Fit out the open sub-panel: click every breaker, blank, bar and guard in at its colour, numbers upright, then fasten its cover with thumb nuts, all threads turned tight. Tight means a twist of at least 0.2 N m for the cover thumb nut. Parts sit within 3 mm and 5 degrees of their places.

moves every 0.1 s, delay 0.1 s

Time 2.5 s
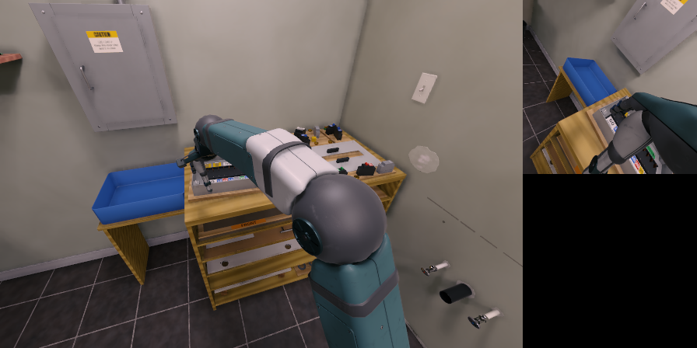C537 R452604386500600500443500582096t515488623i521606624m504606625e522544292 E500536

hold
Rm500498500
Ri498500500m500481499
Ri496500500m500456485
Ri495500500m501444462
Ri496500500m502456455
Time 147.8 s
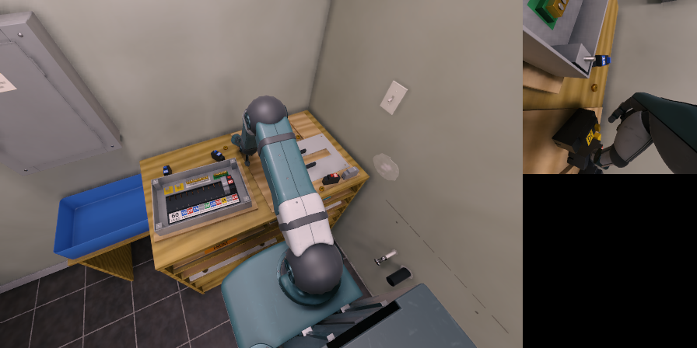C554 R479694444534569564412500547036t515512624i515583625m506543574e503581353 E476554

hold
R500507500
R500514501
R500517501
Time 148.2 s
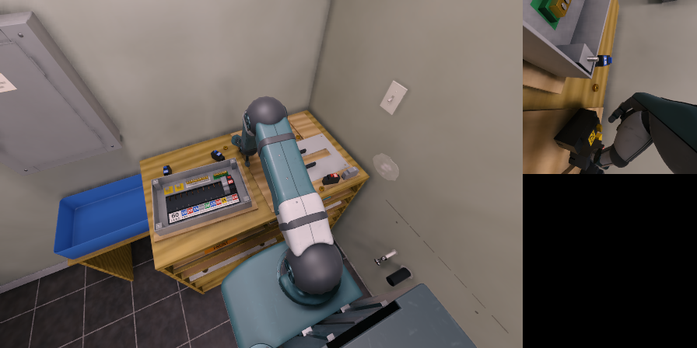C554 R479696444534569564412500547036t515512624i515583625m506543574e503582354 E476554

R499514500
R499508499
hold
R500500500
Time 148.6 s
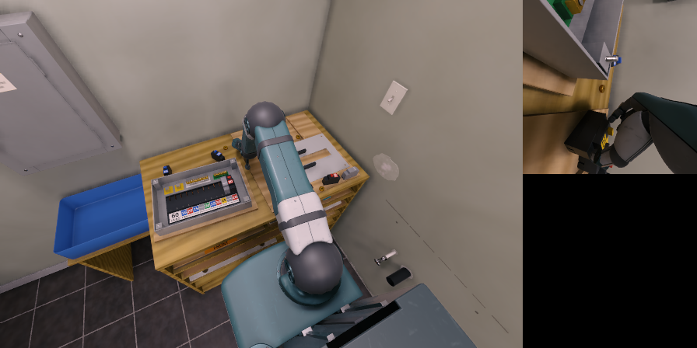C554 R479700444534569564412500547036t515512624i515583625m506543574e502586355 E476554

Rt500505500i500495500
hold
Ri500495500
Rt500504500i500495500
Ri500495500
Rt500504500i500495500
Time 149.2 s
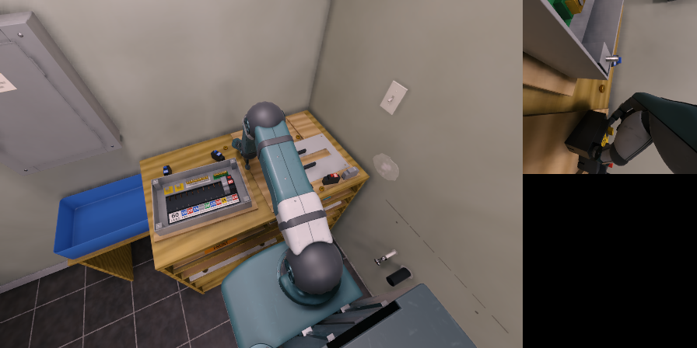C554 R479700444534569564412500547028t515517624i515576625m506543574e502586355 E476554

Rt500501500i500499500
Rt501505499i501495499m500500499
Rt501509499i501491499m500500497
Rt501510499i502490499
Rt500511499i501489499m500500497
Rm500500497
Rm500500497
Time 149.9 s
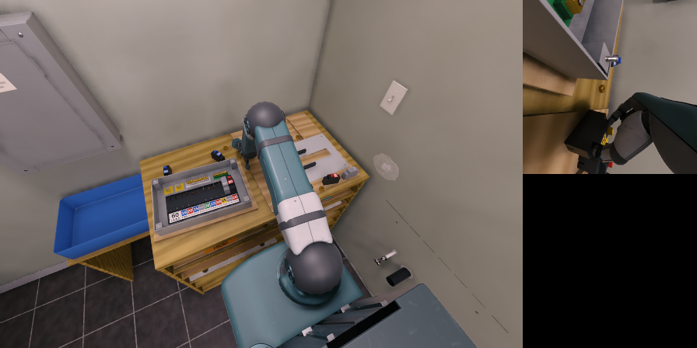C554 R479700444534569564412500547026t515518624i515574625m506543571e502586355 E476554

Rm500500497
hold
Rt501511498m500500497
R500504501498501501500
R500507502496503503500
